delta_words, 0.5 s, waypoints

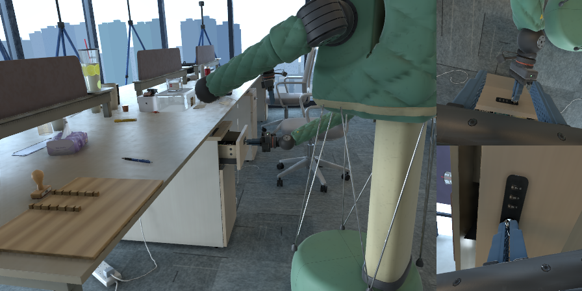R 141 535 1779, -98 0 20, 8 92 39, 4. L 280 318 1812, 14 99 -3, -21 0 -98, 67. Base. Camera 1140, -2 29 96, 100 5 0

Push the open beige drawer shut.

R left 84 away 18 tipaway 0 close 4 L right 0 B500500500
